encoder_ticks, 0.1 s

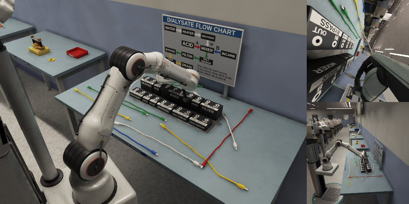R joints -12 35 93 66 78 135, 705 378 140, 67 66 -34, -70 71 0, 0, tips 26 56 155, 27 75 157, 9 65 89, -14 61 79, -31 59 72. Torso joints 455. Base. Camera -53 -631 836, 44 69 -57, 82 -57 -5
1915,2444,3105,2801,2934,3587,0,26,56,155,27,75,157,9,65,89,-14,61,79,-31,59,72,455,0,0,2048

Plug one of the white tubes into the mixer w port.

1913,2448,3111,2806,2923,3570,0,25,64,151,28,67,153,9,64,88,-15,62,78,-31,59,72,455,0,0,2048
